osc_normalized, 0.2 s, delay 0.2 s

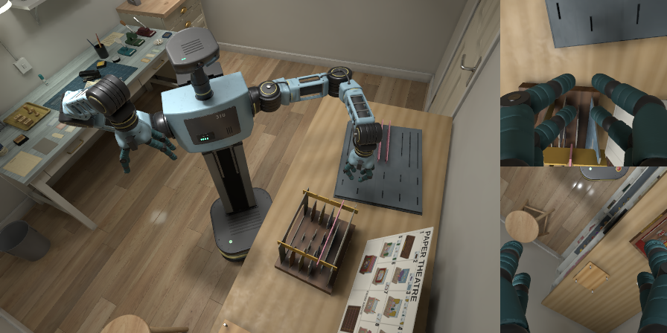R 367 -184 570, 0 0 -100, 0 100 0, 112, tips 19 -66 131, 19 66 131, -19 66 131, -19 -66 131. L 402 469 226, 1 0 -100, 63 77 0, 14, tips 19 15 132, 19 -15 131, -19 -15 131, -19 15 131. Base. Camera 949 37 1162, -61 5 -79, 25 96 -13

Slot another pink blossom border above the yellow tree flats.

[0.000, 0.000, 0.000, 0.000, 0.000, 0.000, -1.00, 0.000, 0.000, 0.000, 0.000, 0.000, 0.000, 0.000, 0.000, 0.000, 0.000, 0.000, 0.000, -0.183, 0.204, -0.086, 0.009, 0.000, 0.028, 0.75, 0.000, 0.000, 0.000, 0.000, 0.000, 0.000, 0.000, 0.000, 0.000, 0.000, 0.000, 0.000, 0.000, 0.000, 0.000]
